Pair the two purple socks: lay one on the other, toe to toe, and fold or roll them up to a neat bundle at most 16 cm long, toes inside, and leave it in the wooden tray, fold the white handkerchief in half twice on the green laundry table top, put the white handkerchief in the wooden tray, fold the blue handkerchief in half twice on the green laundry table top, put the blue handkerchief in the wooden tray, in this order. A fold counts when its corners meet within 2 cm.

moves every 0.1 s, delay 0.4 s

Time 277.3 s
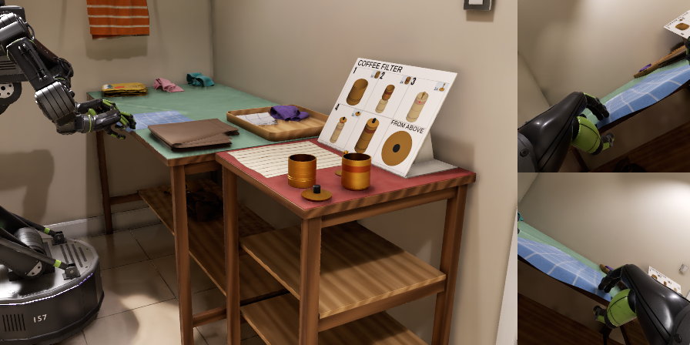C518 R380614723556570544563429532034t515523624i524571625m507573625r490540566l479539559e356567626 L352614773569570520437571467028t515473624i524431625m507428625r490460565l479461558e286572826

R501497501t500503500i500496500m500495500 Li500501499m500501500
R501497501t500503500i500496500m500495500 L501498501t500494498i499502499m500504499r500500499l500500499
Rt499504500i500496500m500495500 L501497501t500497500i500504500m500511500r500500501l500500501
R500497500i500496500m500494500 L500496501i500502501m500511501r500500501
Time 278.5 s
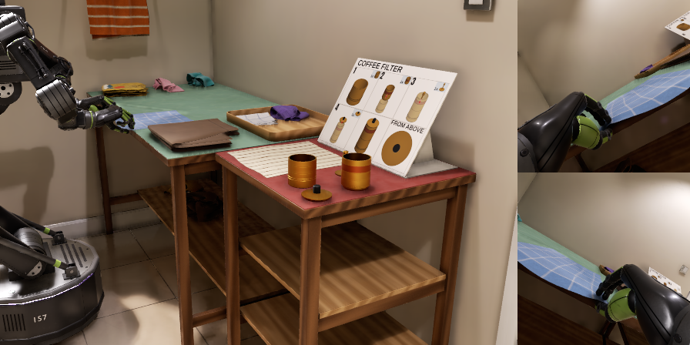C518 R381610724556570544563429532006t515535624i524556625m506556625r490540566l479539560e356566626 L353611774568570520437571467008t515465624i524443626m507441626r490460567l478461560e286571827

R508480505496500507500t500507500m500496499 L509481505497500507500t500495500m500505500
R512476507495500510500 L512476507495500510500t500494499r500500499e507479512
R513475508495499510500t501510497i498495498m499494497r500500499l500500499 L514475507494500510500t500493499e509477512
R518474510493499512500t501517493i497492497m499491495r500500497l500500497 L518474509493500512500t500494498i498503499m499504498l501500499e509474512
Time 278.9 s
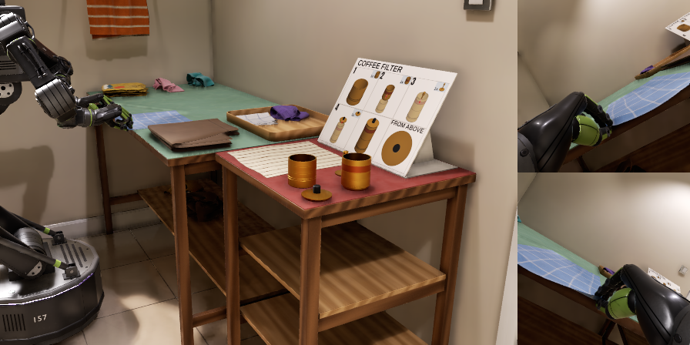C518 R381609723556570544563429532000t515537625i524550626m506551626r490540566l479539560e356565625 L353609774568570520437571467000t515461624i524450625m507449625r490460567l478461560e286571828

R524472513492500515500t502522491i496489496m499489494 L524471513492500515500t501488495i497506497m499507496r500500498l501500498e509469513
R528473516491500516500r500500497l501500497 L529472516492500516500t501482492i496509496m498510494r500500497l501500497e510466512
R530478517491499517500r500500497 L531478517491500517500t502480492i497510496m498510494r500500497e511467509
R533484518491499517500r500500497l501501498 L533484518491500517500t501492498i499501500m499501498r500500497l500500497e512470505
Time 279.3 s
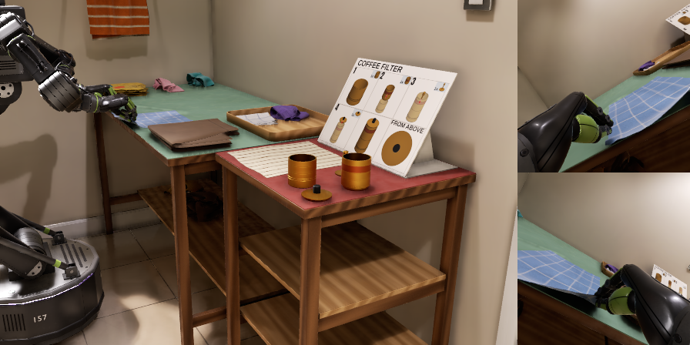C518 R385600726547579540571440536000t515539626i525549625m506549627r490540566l479539559e361559625 L357600776559579515429560463000t515460625i525451625m507451627r490460566l478461560e288563832

R535489519491500517500r500500497l500500498 L535488519491500517500t501492497i499501499r500499498e513473502
R525493514493500513500r500500497l500500498 L525492513493500513500t500498499i499498500m501498499r500499500l500499500
R510496506l500500498 L510496506t501497499i500500499m501500499l500500501
Rt501520492r500501498l500501498 L500498501499500501500t501495499i499502499m500502499
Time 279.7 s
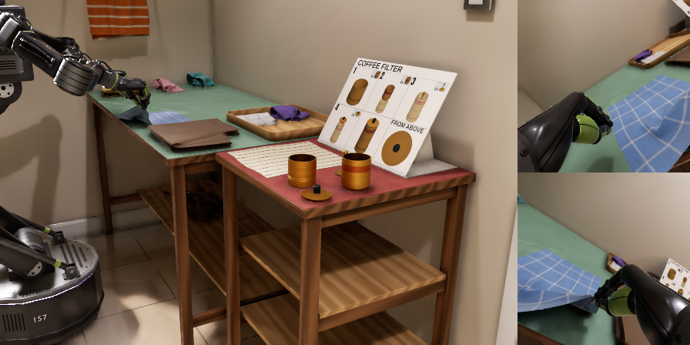C518 R399589733523593527584466543000t516540625i525548625m508548626r490540562l479539555e373547634 L371589783536593503416534457000t515457624i524452625m505453625r490460563l479461557e294546838

Ll500500499
R498499500r500501499l500501499 Lr500500499
Rr499501499l500501499
L500501500
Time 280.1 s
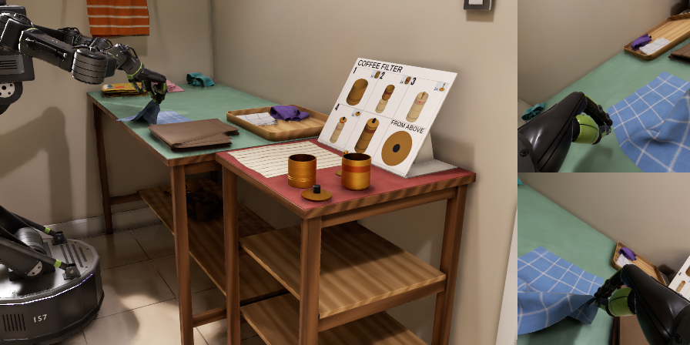C518 R408587737509598520587483545000t516540625i525548625m508548626r491540558l479540553e378544639 L380587788521598496412517455000t515458624i524449625m506449625r490459562l479460556e297541837

Rr500501499 L500501500
Rr500501499
Rr500502499
hold
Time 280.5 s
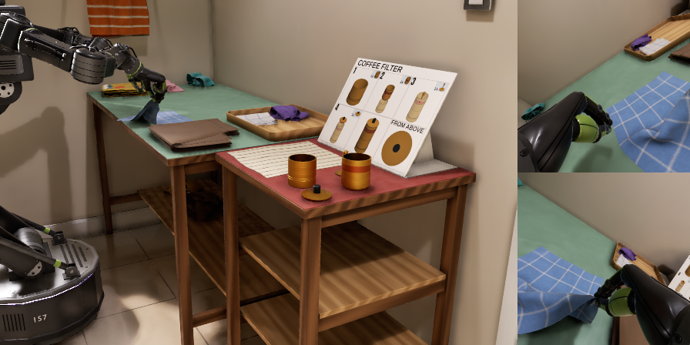C518 R407587737509598520588482545000t516540625i525548625m508548626r490541557l478541551e378545639 L379587788521598496413517455000t515457625i524449625m506449625r490459561l479460555e297541837

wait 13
Lt500496498i500502499
hold
hold
L491503491495500503500t500497499m500501499
L483506481491500506500t500505500i501494501m501494500r500500501l500500501
L480506477489500507500t500516501i501484502m501487501r500500502l500500502
L481506477489501507500t500522501i501482501m500484500r500501503
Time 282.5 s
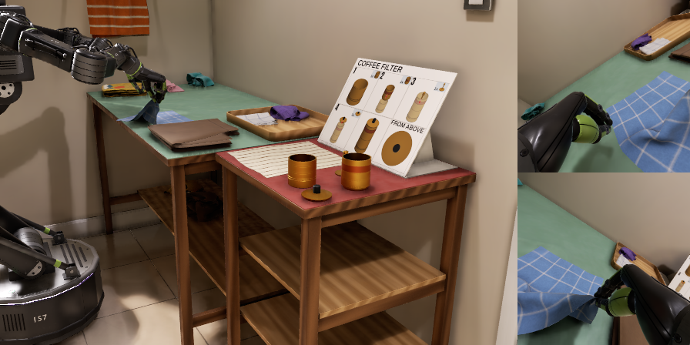C518 R407587737509598520588482545000t516540625i525548625m508548626r490543556l478541551e378545639 L380588788521598496413517455000t515457624i524449625m506449625r490459561l479460555e297542837

L481507477489501507500t500517500i499485499m500483500r500501503l500500502e500503499
L481507477489500507500i499491499
L482509479490500506500r500500502l500500501
L484512481492500504500l501501502
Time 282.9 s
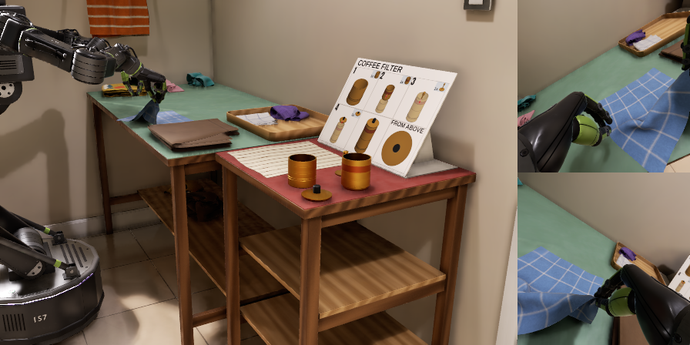C518 R407587737509597520588482545000t516540625i525548625m508548626r490543556l478541551e378545639 L373590779513598483412504453013t515467625i525438627m507440626r490459563l478460557e296545837

L488516484495500502500
L491519487497500500500
L493519489
L493518490499500499500
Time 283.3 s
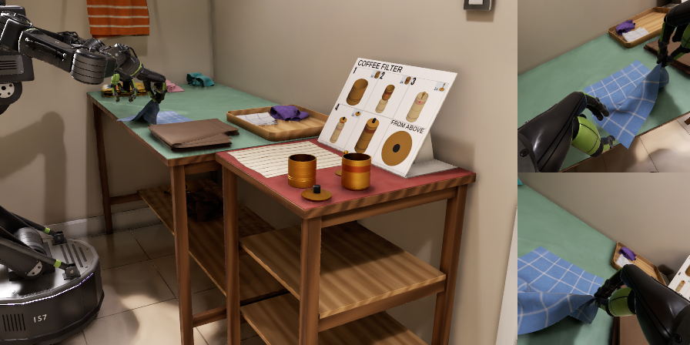C518 R407587737509598520588482545000t516540625i525548625m508548626r490543556l478541551e378545639 L366593770505595470412490454038t515479624i524427626m507427625r490460566l478460558e296546836

L495514494
L497511497
L499510499
R497500499501500500500 L499509501
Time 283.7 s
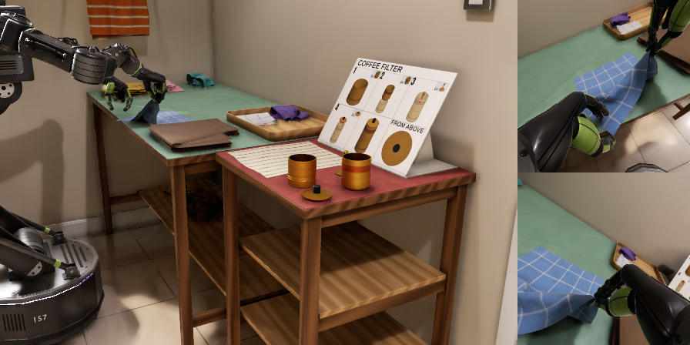C518 R407587737509598520588482545000t516540625i525548625m508548626r490543556l478541551e378545639 L361601764503593464412486455039t515480624i524426626m507426625r491460566l479461560e295553834

R489506494503500495500 L498505507e495498504
R480511489506500489500 L497504513e491495508
R475514488507500487500 L496503517e489494509
R475514489507500487500 L496502517m499496502
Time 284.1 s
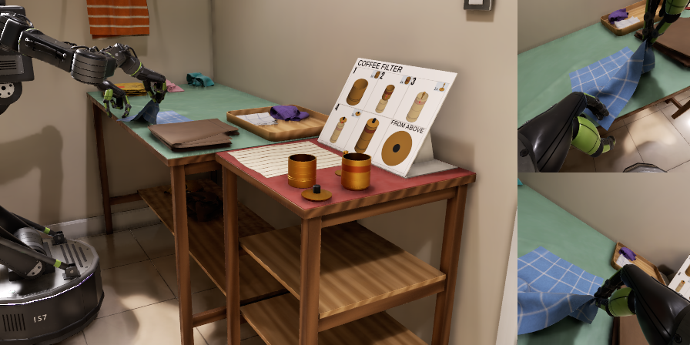C518 R407587737509597520588482545000t516540625i525548625m508548626r490543556l478541551e378545639 L360607762504593464412486455039t515480624i524426626m507426625r491460566l479461560e294557833

R477516489507501487500e484515486 L497502517m499495502
R479517490507501487500 L497502516m499494503
R480518491507500487500 L496502515501500502500m499493503
R482518491506500488500 L495502514502500502500m499493503
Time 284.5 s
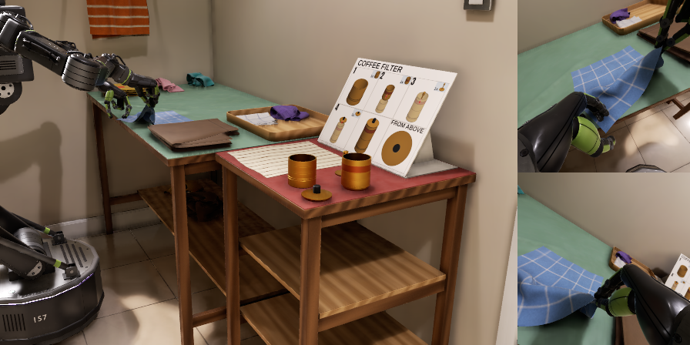C518 R401591734522594527584468543000t516540625i525548625m508548626r490543556l478541551e373549633 L360608766505593464412487455037t515480624i524426626m507430624r491460566l479461560e291555835

R484518492506500488500 L495503513503500503500m499493503
R487516494505500489500 L496503511505500504500m499492503
R490512497504500492500 L498504507510501506500
R495506499503500495500 L499504503514501508500
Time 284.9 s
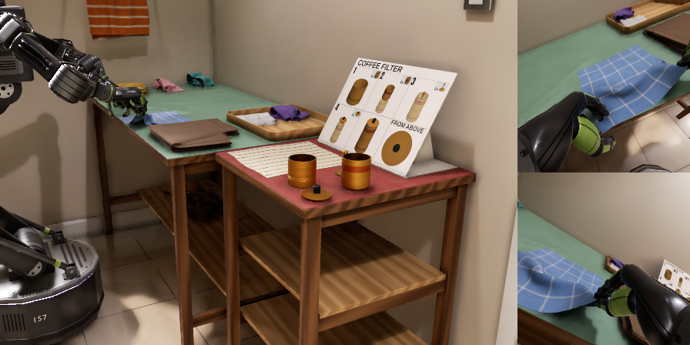C518 R392598729539585536576448539000t516540625i525548625m508548626r490543556l478541551e365556628 L359608772504593464412487455037t515480624i524426626m507429624r491460566l479461560e287553838

R499503499 L499504501510501506500m499492502
R500501500
Lm499492502
Lm499491502
